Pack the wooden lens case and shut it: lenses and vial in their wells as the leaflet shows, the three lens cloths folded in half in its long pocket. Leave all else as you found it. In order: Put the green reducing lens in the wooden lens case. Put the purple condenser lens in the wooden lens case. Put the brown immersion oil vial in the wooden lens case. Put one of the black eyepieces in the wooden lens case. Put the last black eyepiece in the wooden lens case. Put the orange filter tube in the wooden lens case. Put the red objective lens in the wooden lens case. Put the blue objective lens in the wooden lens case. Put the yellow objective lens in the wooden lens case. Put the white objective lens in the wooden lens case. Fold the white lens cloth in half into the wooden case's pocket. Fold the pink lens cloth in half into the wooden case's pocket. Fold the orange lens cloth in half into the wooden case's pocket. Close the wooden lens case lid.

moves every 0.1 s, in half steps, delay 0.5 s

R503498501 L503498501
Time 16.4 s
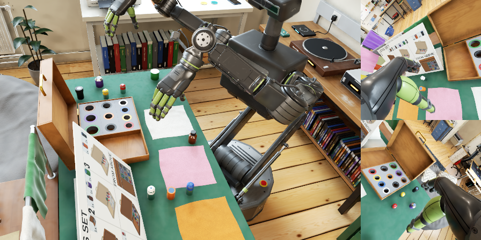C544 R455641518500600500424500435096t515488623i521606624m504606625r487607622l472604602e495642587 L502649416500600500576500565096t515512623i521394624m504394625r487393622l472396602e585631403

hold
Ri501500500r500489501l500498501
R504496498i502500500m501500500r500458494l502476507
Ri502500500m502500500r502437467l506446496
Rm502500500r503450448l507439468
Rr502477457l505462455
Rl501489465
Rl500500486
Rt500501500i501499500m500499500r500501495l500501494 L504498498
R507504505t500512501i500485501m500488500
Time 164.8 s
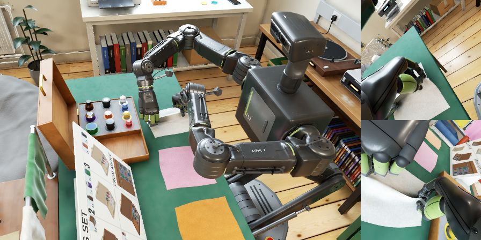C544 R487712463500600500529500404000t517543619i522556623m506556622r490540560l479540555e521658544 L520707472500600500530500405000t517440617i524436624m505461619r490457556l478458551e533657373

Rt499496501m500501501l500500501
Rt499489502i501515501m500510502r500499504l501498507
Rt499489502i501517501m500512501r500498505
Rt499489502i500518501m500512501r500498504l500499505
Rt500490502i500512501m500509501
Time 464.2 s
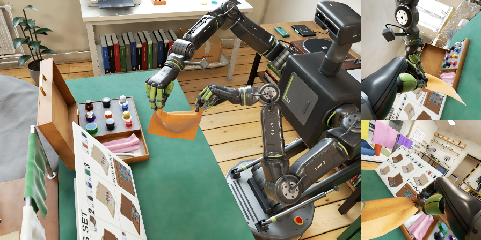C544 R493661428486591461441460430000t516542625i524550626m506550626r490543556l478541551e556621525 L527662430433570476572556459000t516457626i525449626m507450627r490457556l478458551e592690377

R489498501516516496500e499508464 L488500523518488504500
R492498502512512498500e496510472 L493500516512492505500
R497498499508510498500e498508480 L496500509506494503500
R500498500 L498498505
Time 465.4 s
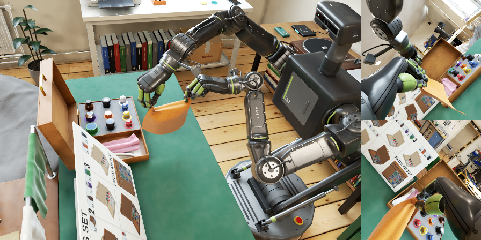C544 R486661431487599495421486440000t516542625i524550626m506549626r490543556l478541551e558620509 L519662442432571479573568494000t516457626i525449626m507450627r490457556l478458551e585690391

hold
hold
hold
hold
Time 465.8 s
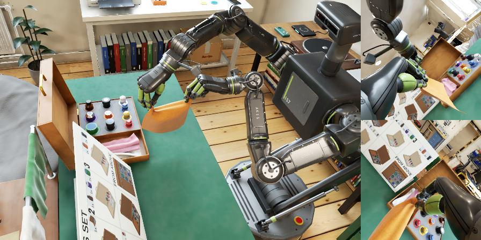C544 R486661431487599495421486440000t516542625i524550626m506549626r490543556l478541551e558619509 L519662441433571479573568494000t516457626i525449626m507450627r490457556l478458551e585690391

hold
hold
hold
Le498472476
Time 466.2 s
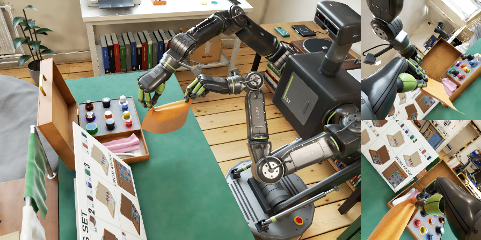C544 R486661431487599495421486440000t516542625i524550626m506549626r490543556l478541551e558619509 L519662441433571479573568494000t516457626i525449626m507450627r490457556l478458551e585689391

Le496444456
Le497424449
Le500422454
Le503420464
Le506418469
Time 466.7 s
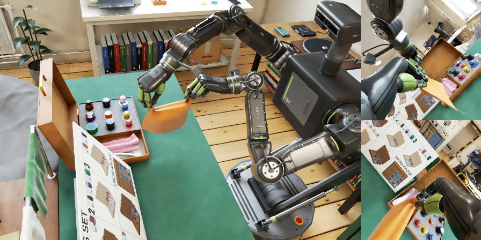C544 R486661431487599495421486440000t516542625i524550626m506549626r490543556l478541551e558619509 L519662442432571479573568494000t516457626i525449626m507450627r490457556l478458551e585687389

Re500504500 Le510416472
Le512416480
Le515414485
Le514426492
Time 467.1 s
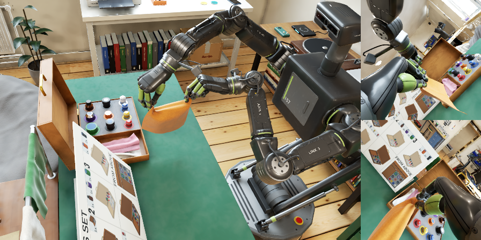C544 R487661431487599495421486440000t516542625i524550626m506549626r490543556l478541551e558619509 L519662441432571479573568494000t516457626i525449626m507450627r490457556l478458551e585671380

Le510454497
hold
hold
hold
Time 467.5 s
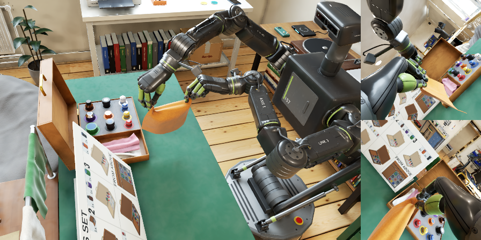C544 R486661431487599495421486440000t516542625i524550626m506549626r490543556l478541551e558620509 L519662441432571479573568494000t516457626i525449626m507450627r490457556l478458551e587653376

B501500500
B508498500
B519496500
B530493500
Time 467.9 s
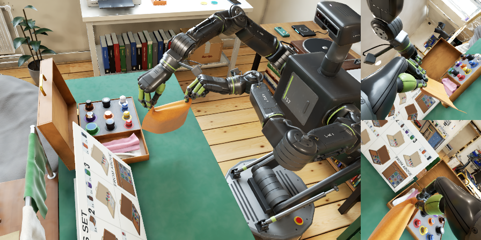C544 R486661431487599495421486440000t516542625i524550626m506549626r490543556l478541551e558619509 L519662441433571479573568494000t516457626i525449626m507450627r490457556l478458551e589647375

B540491501
R494502501500500500500 B548489501
B553489501
R500498500 B554488500
B552489500
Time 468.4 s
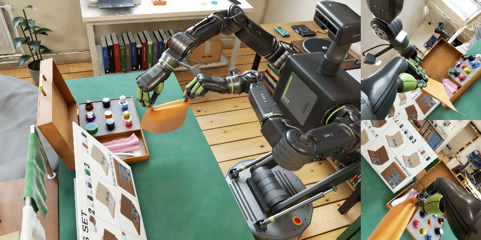C544 R482660431486599495421486440000t516542625i524550626m506549626r490543556l478541551e550620508 L515661441432571479573568494000t516457626i525449626m507450627r490457556l478458551e581647375

B546490501
B539491501
B528493501
B517496500
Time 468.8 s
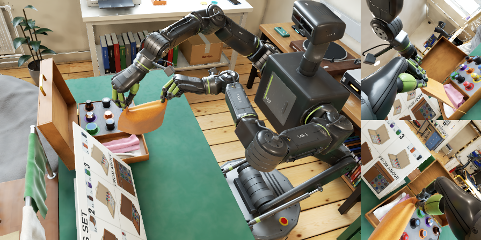C544 R460661428486599495422486440000t516542625i524550626m506549626r490543556l478541551e528620506 L493662439433571479573568495000t516457626i525449626m507450627r490457556l478458551e559647373

hold
hold
L506496499
hold
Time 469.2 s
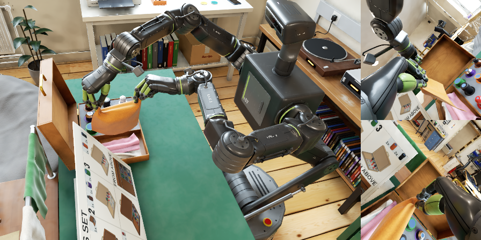C544 R440661426487599495422486439000t516542625i524550626m506549626r490543556l478541551e511619505 L473662437433571479573568495000t516457626i525449626m507450627r490457556l478458551e542646371

hold
hold
hold
hold
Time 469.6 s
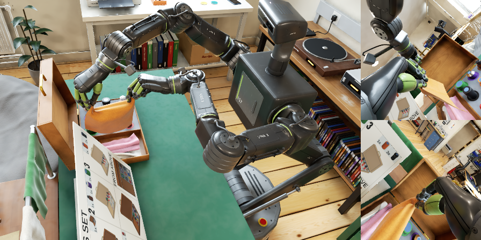C544 R439660426486599495422486439000t516542625i524550626m506549626r490543556l478541551e509619505 L472661437433571479573568495000t516457626i525449626m507450627r490457556l478458551e540646371

hold
hold
hold
hold
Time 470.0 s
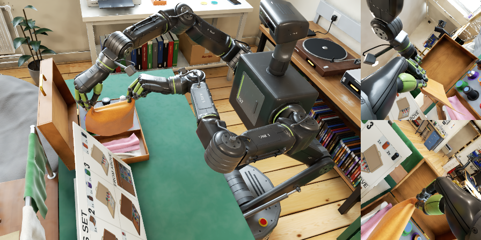C544 R438661426486599495422486439000t516542625i524550626m506549626r490543556l478541551e509619504 L471662437433571479573568495000t516457626i525449626m507450627r490457556l478458551e540647371

hold
L503498501
hold
hold
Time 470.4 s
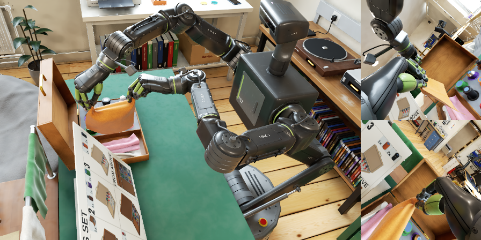C544 R438661426486599495422486439000t516542625i524550626m506549626r490543556l478541551e509619505 L471662437433571479573568495000t516457626i525449626m507450627r490457556l478458551e540647371

hold
hold
hold
hold
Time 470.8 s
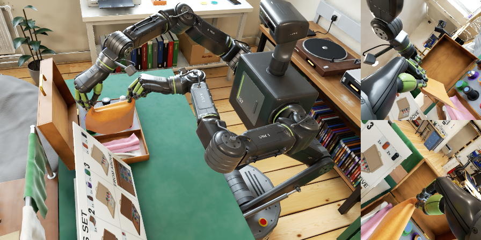C544 R438661426486599495422486439000t516542625i524550626m506549626r490543556l478541551e509619505 L471662437433571479573568495000t516457626i525449626m507450627r490457556l478458551e540647371

hold
hold
hold
hold
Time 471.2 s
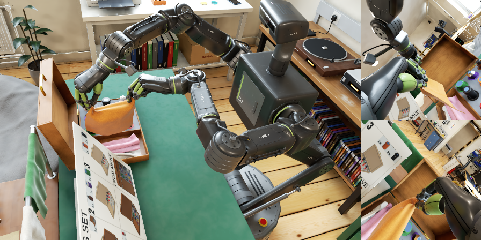C544 R438661426486599495422486439000t516542625i524550626m506549626r490543556l478541551e509619505 L471662437433571479573568495000t516457626i525449626m507450627r490457556l478458551e540647371

R503502501 L503502501
R504508503 L504508503
R503516505e491514512 L505516504
R504522507e487518514 L506520506
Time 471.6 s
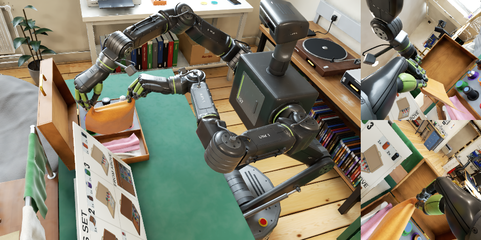C544 R438661426486599495422486439000t516542625i524550626m506549626r490543556l478541551e509619505 L471662437433571479573568495000t516457626i525449626m507450627r490457556l478458551e540647371

R503526510e491512512 L505524509
R504526507 L505526509
R504526507 L506526506
R504526507 L505526504
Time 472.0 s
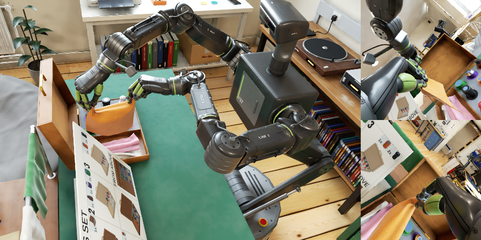C544 R438663427486599495422486439000t516542625i524550626m506549626r490543556l478541551e508620506 L471664437433571479573568495000t516457626i525449626m507450627r490457556l478458551e540648371

R503526505 L504526503
R503528501 L503528501
R502528499499502498500 L504524495499500498500
R503528496496502497500 L506524490500500496500e504506491
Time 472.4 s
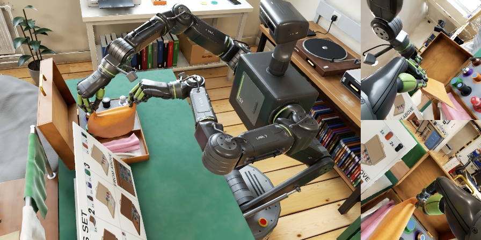C544 R439669428486599495422486439000t516542625i524550626m506549626r490543556l478541551e507622509 L472670439433571479573568495000t516457626i525449626m507450627r490457556l478458551e539651372

R504524491494504497500 L507520484499500494500
R507520484494504497500e489520497 L508518482499500494500
R510518481495504496500 L507518480499500494500
R507518480495504496500 L507518480500500496500
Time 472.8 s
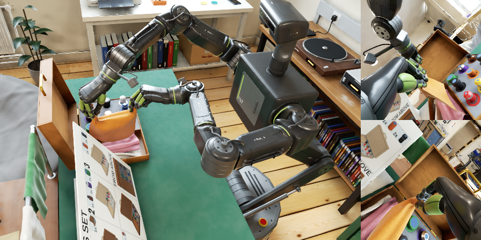C544 R439675429487599495421486440000t516542625i524550626m506549626r490543556l478541551e506624509 L472676439433571479574567494000t516457626i525449626m507450627r490457556l478458551e538655372

R507518480494504497500 L507516480500500496500
R509518479494504497500 L507516480499500494500
R509518479495504496500e495518487 L507518480499500494500
R507518480495502496500e490528490 L507518480501498493500
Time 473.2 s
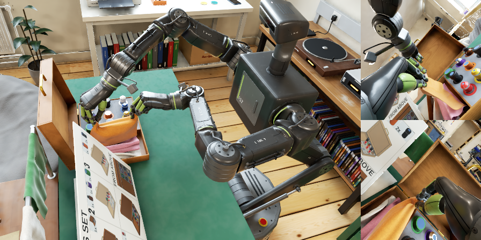C544 R440681426489599491419486443000t516542625i524550626m506549626r490543556l478541551e504627509 L473681435436574478576564494000t516457626i525449626m507450627r490457556l478458551e540656369

R507518480495502498500e487532493 L507518480
R508518482495504498500e488530495 L507516480500500496500
R509518479495504496500 L507516480499500494500
R509516479495504496500 L509514479499500494500
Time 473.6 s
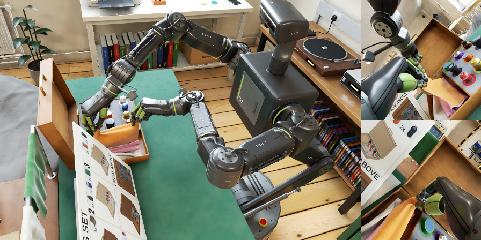C544 R441685421492599487417486446000t516542625i524550626m506549626r490543556l478541551e503629506 L474685431439576478579561494000t516457626i525449626m507450627r490457556l478458551e542658365

R509514479494504497500 L509516479499500494500
R509514479494504497500 L509516479499500494500
R508514477494504497500 L507514480499500494500e514500483
R508514477496504497500 L507514480500500496500e513498486
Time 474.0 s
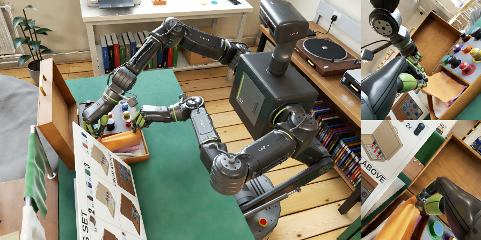C544 R442689417494599484416486448000t516542625i524550626m506549626r490543556l478541551e501635504 L476689426443579477582558494000t516457626i525449626m507450627r490457556l478458551e545659362

R508514482496504497500 L508512482500500496500
R507510484496502497500 L507510484500500496500
R506508490497502499500 L504506491
R503502494497502499500 L502502495
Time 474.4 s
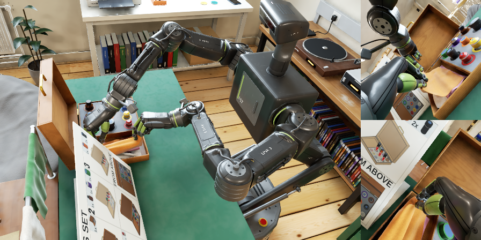C544 R444693411496598480414487451000t515542625i524550626m506549626r490543556l478541551e501638501 L477693421446581477584554494000t516457626i525449626m507450627r490457556l478458551e548660358

L504500498
hold
hold
hold
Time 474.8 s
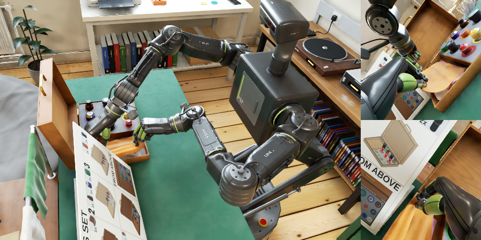C544 R445696408498597478413487453000t515542625i524550626m506549626r490543556l478541551e501639498 L478696418449583477585552494000t516457626i525449626m507450627r490457556l478458551e550660355

hold
hold
R502496504 L501496502
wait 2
R501498502
L501498502
hold
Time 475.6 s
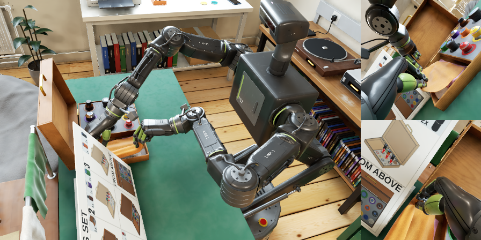C544 R445696407498597477412487453000t515542625i524550626m506549626r490543556l478541551e501639498 L478696417449583477585552494000t516457626i525449626m507450627r490457556l478458551e550661355

R500500504501498502500 L501500506
R499500507503498501500 L500500509501500497500
R498502513505498502500 L496502514
R495502516508498502500 L496502518502500499500
R495504519509496504500 L495504521504500498500
R496504518508496502500 L495504521504500498500
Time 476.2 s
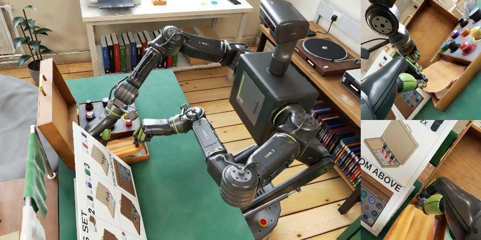C544 R445696408498597478413487453000t515542625i524550626m506549626r490543556l478541551e501639498 L478696418449583477585552494000t516457626i525449626m507450627r490457556l478458551e550661355

R496504518508496502500 L495504523504500498500
R495504516511496503500 L495504521
R494506517511496503500 L495506521504500498500
R495506516508496502500 L495506521e489502513
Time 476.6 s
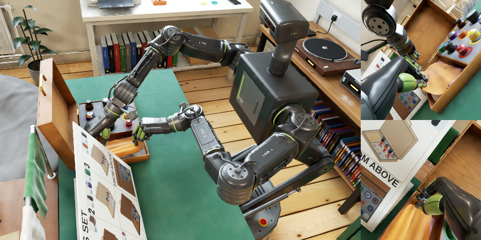C544 R444697411496598483414488451000t516542625i524550626m506549626r490543556l478541551e501639499 L477697421450584478586550495000t516457626i525449626m507450627r490457556l478458551e548662358

R496506518508496502500 L495504521504500500500e487500518
R496506518511496503500 L495504521
R495508516511496503500 L495506521504500498500
R495508516509496504500 L495506521
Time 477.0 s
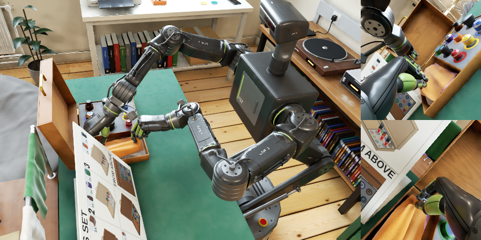C544 R443698415495599490416490447000t516542625i524550626m506549626r490543556l478541551e500640500 L476699425451585480587549496000t516457626i525449626m507450627r490457556l478458551e545663361

R495510516508496502500 L497508520504500498500
R495508516508496502500e496512505 L497508520504500498500
R495508516509496504500e495514503 L497508520504500498500
R497508515511496503500 L497508520504500498500
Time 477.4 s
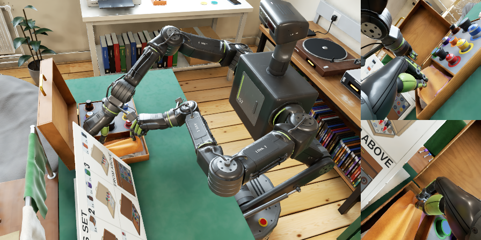C544 R441700419493600497417493444000t516542625i524550626m506549625r490543556l478541551e500640500 L474700430452586482587549497000t516456626i525449626m507450627r490457556l478458551e543664365

R498508513508496502500 L498506517
R499506510506496503500 L498504513502500499500
R499506507505498502500 L499502510
R500502504 L500500509502500499500
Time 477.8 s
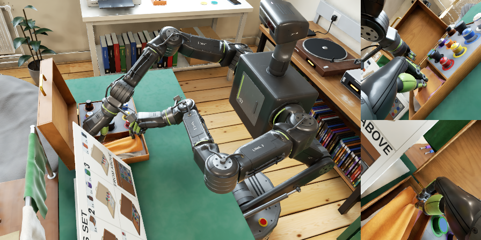C544 R440703422491600503419495441000t516542625i524550626m506549625r490543556l478541551e500642502 L473703434453587484588547499000t516456626i525449626m507450627r490457556l478458551e540665368

hold
R501498502501500502500
hold
hold
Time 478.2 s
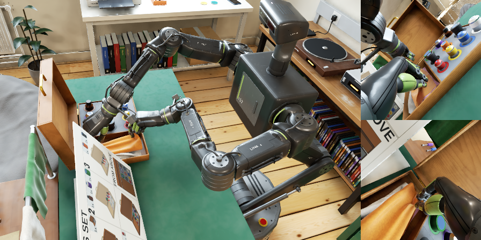C544 R439705425490599508421497439000t516542625i524550626m506549625r490543556l478541551e499643502 L472704437454587485589547499000t516456626i525449626m507450627r490457556l478458551e539667371

hold
hold
hold
hold
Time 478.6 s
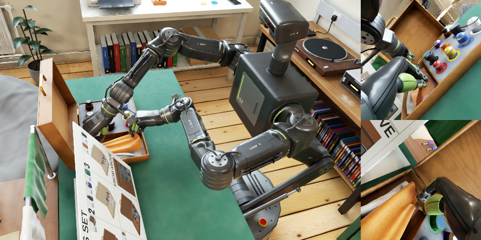C544 R439705425490599509421497439000t516542625i524550626m506549625r490543556l478541551e499643502 L472704437454588485589546500000t516456626i525449626m507450627r490457556l478458551e539667371

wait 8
Rt501511495i498495498m499497497r500500501l500500501 Lt500487495i497506497m499506495r499500501l500500501
Rt500499498i499504500m500506499r500497503l501499503 Lt499502499i499496500m500496498r500503503
Rt500489500i500510501m500513500r500498506l501498507 Lt499512499i499489500m500488498r500502506l501502504
Rt500487501i500513500m501515501r500499508 Lt500514499i500487500m500487499r500502509l501503507
Rt500488501i500511499m500511501 L502498499t500513499i500487499m500489500
Rt500495500i500506499m500504500l500500502 Lt500506500i500494499m500495501
Ri500502500r500500502l500500502 Li500499499m500499500l500500502
hold
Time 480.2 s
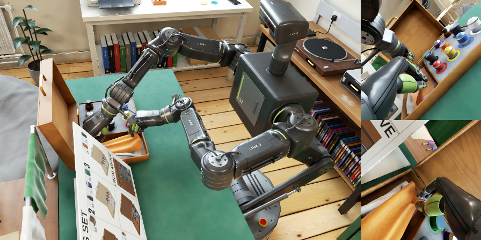C544 R439705425490599509421497439000t515540624i524554626m506555624r490540559l479540554e499643501 L472704437454588485589546500000t515460625i524446627m506445625r490459559l478459553e539667371

hold
hold
hold
hold
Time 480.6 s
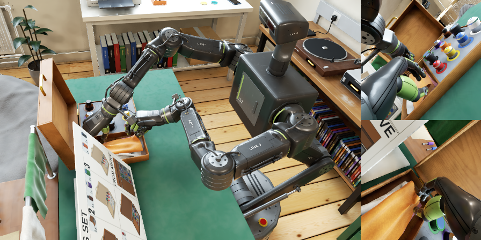C544 R439705425490599509421497439021t515529624i524565626m506565625r490540566l479539559e499643501 L472704437454588485589546500021t515471625i524435625m506435625r490460566l479461559e539667371

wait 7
R504498500
hold
hold
hold
R500490500500498500500 L505492502500502500500
R498482501498496501500 L510486501498504501500
R498472501497496499500 L516476500497504499500
R499466503497494499500 L522470502497506499500
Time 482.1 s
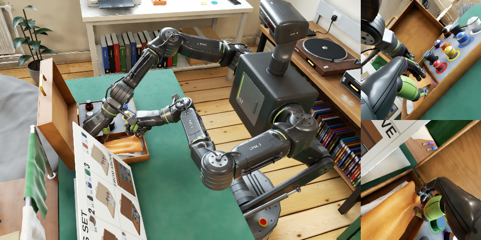C544 R439705425490599509421497439021t515529624i524565626m506565625r490540566l479539560e499643501 L472704437454588485589546500021t515471625i524436625m506435625r490460566l478461560e539667371

R503460505496494502500 L524466498496508497500e507472487
R508458507496494502500 L525468495496508497500
R514458508496492500500 L526466493496508497500
R516460509497492499500 L527468492496508497500
R516460509497494499500 L526466490496508497500
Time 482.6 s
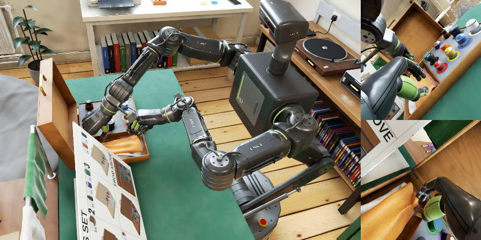C544 R439701425490599508422497437021t515529624i524565626m506565625r490540566l479539560e499642503 L474701437454588485589546497021t515471625i524436625m506435625r490460566l478461560e540665369

R518460508497494499500e506480519 L526468490496508497500
R516466509498494501500e505482518 L522472490497506499500
R513472507498494501500e504488516 L519476494497504499500
R507480505 L513482495497504499500
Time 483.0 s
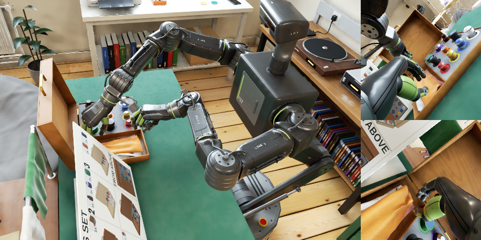C544 R440693427489599504426495433021t515529624i524565626m506565625r490540566l479539560e500638508 L479694436455588486589544490021t515471625i524436625m506435625r490460566l478461560e542659365

R506486503498498501500 L510488497
hold
hold
hold
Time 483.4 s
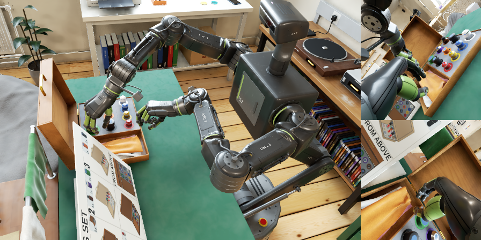C544 R443685428488599502429493430021t515529624i524565626m506565625r490540566l479539560e501634512 L484688434455588486589543484021t515471625i524436625m506435625r490460566l478461560e545655362

hold
hold
R503494501 L503494501
R503482501e501486497 L503482501e500478500
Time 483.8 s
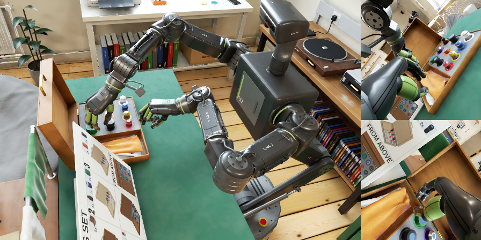C544 R444683429488599501430492429021t515529624i524565626m506565625r490540566l479539560e501633514 L486687434455588486589543483021t515471625i524436625m506435625r490460566l478461560e546654361

R503464501e501470497 L501466502e500462500
R503450501e501460497 L500450500e500456500
R503452501e499462498 L502452499e500460500
R500456500e498462496 L502454499e500460500
R500458500e498462496 L503458501e500458500
R503458501e499462498 L503458501e500458500
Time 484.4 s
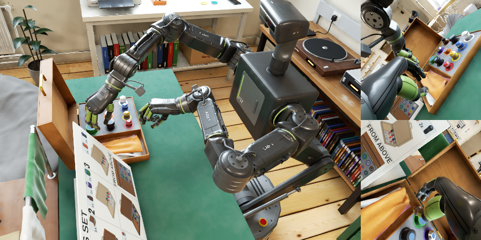C544 R444681429488599501430492429021t515529624i524565626m506565625r490540566l479539560e501630513 L486684434455588486589543483021t515471625i524436625m506435625r490460566l478461560e546650361

R503458501e499462498 L503460501e500462500
R503456501e499462498 L503458501e500462500
R503464501e498464496 L503464501e500464500
R503478501e496472497 L503478501e500474500
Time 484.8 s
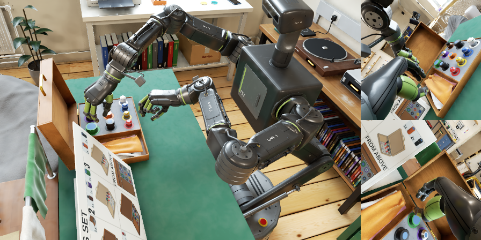C544 R444671429488599501430492429021t515529624i524565626m506565625r490540566l479539560e501621513 L486674434455588486589543483021t515471625i524436625m506435625r490460566l478461560e546641361

Re498486496 Le497490499
hold
hold
hold
